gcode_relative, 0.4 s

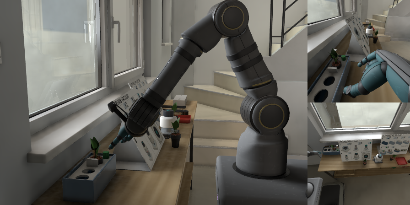R 473 -48 182, 67 -18 -72, -26 -97 0, 39, tips 13 4 104, 12 74 106, 5 36 62. Base. Camera 216 908 487, 15 -97 -18, -99 -15 0

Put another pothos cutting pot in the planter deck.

G91 G1 X-17.2 Y-54.4 Z-2.3 A-0.1 B0.0 C-3.3 S46.1
M100 (thumb) 0.0 -5.1 0.0
M100 (index) 1.0 4.8 0.0
M100 (base) -0.1 0.3 0.0
